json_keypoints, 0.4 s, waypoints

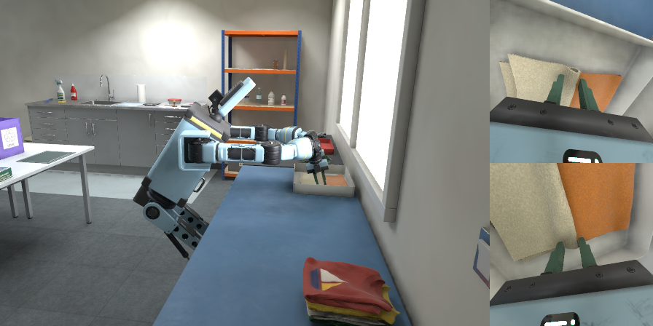R 706 -94 42, 29 -6 -96, 94 -18 29, 28. L 744 130 40, 29 -5 -96, 94 -17 29, 28. Base. Camera 239 -1915 662, 3 96 -27, 100 -3 2
{"right": {"points": [672.1, -87.7, 156.7, 683.9, -90.1, 34.9, 729.0, -98.6, 48.9]}, "left": {"points": [709.0, 136.1, 154.6, 766.6, 126.3, 47.0, 721.3, 134.5, 32.8]}, "base": [0.0, 0.0, 0.000]}

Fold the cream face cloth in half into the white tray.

{"right": {"points": [674.6, -87.9, 164.3, 690.4, -91.6, 42.4, 740.2, -101.0, 61.1]}, "left": {"points": [711.3, 134.5, 162.2, 777.7, 123.6, 59.2, 727.7, 132.6, 40.3]}}
